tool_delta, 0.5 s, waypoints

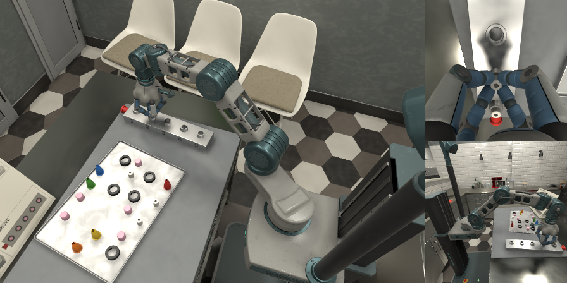R -194 913 834, 0 100 0, -93 0 -38, 14, tips 0 -17 157, 17 0 157, 0 16 157, -16 0 157. Base. Camera 993, 4 79 61, 100 -5 0

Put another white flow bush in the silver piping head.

R500500505500500500487t500504498i493500497m500494497r506500497 B500500500
